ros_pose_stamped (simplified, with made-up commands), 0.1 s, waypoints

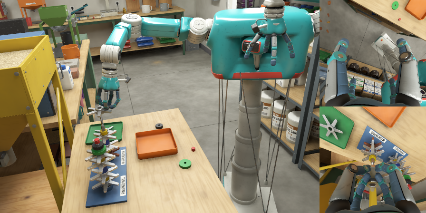R 429 -627 1110, 17 -15 -97, 98 8 16, 15, tips 0 -13 121, 14 0 121, 0 16 123, -16 0 122. L 419 -18 1305, 0 0 -100, 0 -100 0, 126, tips 0 73 123, 73 0 123, 0 -73 123, -73 0 123. Base. Camera 1358 -209 1597, -87 -19 -46, -17 98 -8
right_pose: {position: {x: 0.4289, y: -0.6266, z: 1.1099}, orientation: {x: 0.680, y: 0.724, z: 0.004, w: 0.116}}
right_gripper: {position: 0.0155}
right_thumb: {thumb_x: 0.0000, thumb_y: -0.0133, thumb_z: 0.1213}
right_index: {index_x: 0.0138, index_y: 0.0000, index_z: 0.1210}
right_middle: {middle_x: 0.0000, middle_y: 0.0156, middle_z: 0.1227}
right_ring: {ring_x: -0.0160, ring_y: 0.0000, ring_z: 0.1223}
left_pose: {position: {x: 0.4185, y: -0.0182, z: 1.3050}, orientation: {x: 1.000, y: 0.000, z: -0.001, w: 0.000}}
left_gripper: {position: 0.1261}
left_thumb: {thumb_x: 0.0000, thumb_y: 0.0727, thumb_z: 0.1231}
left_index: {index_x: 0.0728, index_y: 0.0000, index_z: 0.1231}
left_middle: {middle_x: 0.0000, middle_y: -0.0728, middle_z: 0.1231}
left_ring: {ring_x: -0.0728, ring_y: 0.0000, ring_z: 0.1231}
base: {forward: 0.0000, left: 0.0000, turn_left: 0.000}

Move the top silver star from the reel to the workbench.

right_pose: {position: {x: 0.4597, y: -0.5705, z: 1.1199}, orientation: {x: 0.680, y: 0.724, z: 0.004, w: 0.117}}
right_gripper: {position: 0.0010}
right_thumb: {thumb_x: 0.0000, thumb_y: 0.0028, thumb_z: 0.1118}
right_index: {index_x: -0.0092, index_y: 0.0020, index_z: 0.1060}
right_middle: {middle_x: -0.0020, middle_y: -0.0144, middle_z: 0.1007}
right_ring: {ring_x: 0.0130, ring_y: 0.0010, ring_z: 0.1014}
left_pose: {position: {x: 0.4190, y: -0.0176, z: 1.3050}, orientation: {x: 1.000, y: 0.000, z: -0.001, w: 0.000}}
base: {forward: 0.0006, left: 0.0001, turn_left: -0.001}
